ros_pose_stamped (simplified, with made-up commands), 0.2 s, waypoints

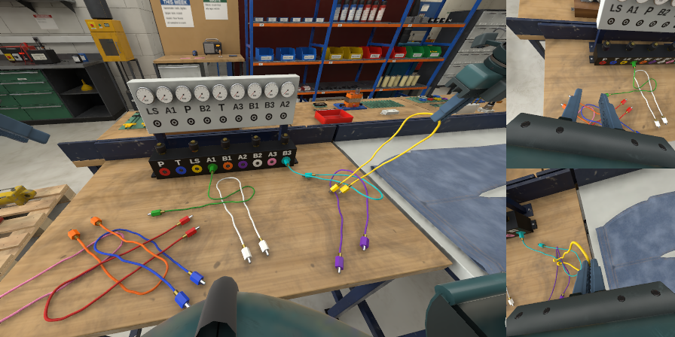R 459 -549 286, 36 -2 -93, -1 -100 2, 3. L 458 364 301, 54 -15 -83, -26 -97 1, 32. Base. Camera 114 -13 454, 77 -11 -63, -15 -99 0
right_pose: {position: {x: 0.4593, y: -0.5489, z: 0.2856}, orientation: {x: 0.983, y: -0.001, z: 0.181, w: 0.012}}
right_gripper: {position: 0.0033}
left_pose: {position: {x: 0.4584, y: 0.3637, z: 0.3008}, orientation: {x: 0.949, y: -0.125, z: 0.288, w: 0.041}}
left_gripper: {position: 0.0323}
base: {forward: 0.0000, left: 0.0000, turn_left: 0.000}

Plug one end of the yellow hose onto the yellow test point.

right_pose: {position: {x: 0.4544, y: -0.5138, z: 0.3256}, orientation: {x: 0.983, y: 0.022, z: 0.181, w: 0.003}}
right_gripper: {position: 0.0002}
left_pose: {position: {x: 0.4580, y: 0.3641, z: 0.2996}, orientation: {x: 0.949, y: -0.123, z: 0.289, w: 0.037}}
base: {forward: -0.0003, left: 0.0002, turn_left: 0.000}
